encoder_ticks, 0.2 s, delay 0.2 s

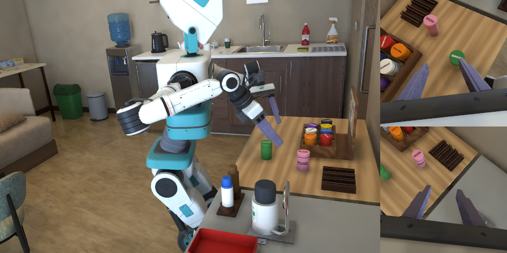R joints 95 111 -77 132 -81 69 2, 371 -395 1011, 54 20 -82, 34 -94 0, 60. L joints 63 22 -62 124 -119 85 25, 390 -60 942, 25 -51 -82, -90 -44 0, 71. Torso joints 324. Base. Camera 262 -1450 1459, -14 93 -35, 99 12 -8
3124,3315,1175,3554,1132,2832,2074,60,2765,2303,1337,3455,695,3019,2329,71,324,0,0,2048

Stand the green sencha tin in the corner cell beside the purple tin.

3124,3316,1175,3554,1132,2832,2074,60,2726,2261,1272,3480,613,3009,2382,71,324,0,0,2048
